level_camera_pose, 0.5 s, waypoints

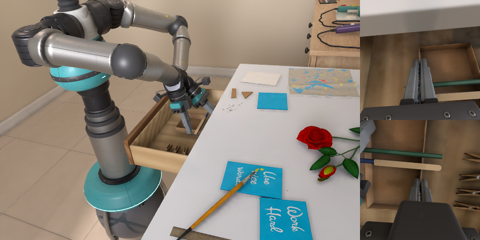R -37 621 857, 19 98 -7, -38 1 -92, 2. L 89 624 915, 64 72 -26, -38 0 -92, 2. Camera 642, -6 55 83, 99 12 0
R491655464519598493462501408002 L522656479564572474462500408002

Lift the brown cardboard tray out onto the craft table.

R479643463519598493462501408000 L511643477564572474462500408000
